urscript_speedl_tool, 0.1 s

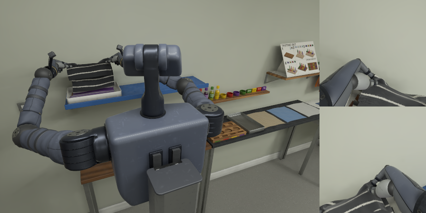R -317 289 1186, -91 32 26, 16 -31 94, 0, tips 15 39 125, 16 52 126, 7 45 63, -10 43 56, -22 42 51. L -525 298 1114, 51 31 80, 74 31 -59, 0, tips 15 -40 126, 17 -53 126, 7 -45 63, -10 -43 56, -22 -42 51. Base. Camera 1816, 0 45 89, 100 1 0

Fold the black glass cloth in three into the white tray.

speedl(in_tool([-0.032, -0.042, -0.006, 0.03, -0.05, 0.01]), a=5) # right
rq_move(255) # right
set_thumb([0.000, 0.000, 0.000]) # right
set_index([0.000, 0.000, 0.000]) # right
set_middle([0.000, 0.000, 0.000]) # right
set_ring([0.000, 0.000, 0.000]) # right
set_little([0.000, 0.000, 0.000]) # right
speedl(in_tool([-0.034, 0.046, -0.011, -0.06, -0.04, -0.01]), a=5) # left
rq_move(255) # left
set_thumb([0.000, 0.000, 0.000]) # left
set_index([0.000, 0.000, 0.000]) # left
set_middle([0.000, 0.000, 0.000]) # left
set_ring([0.000, 0.000, 0.000]) # left
set_little([0.000, 0.000, 0.000]) # left
set_base([0.000, 0.000, 0.00])
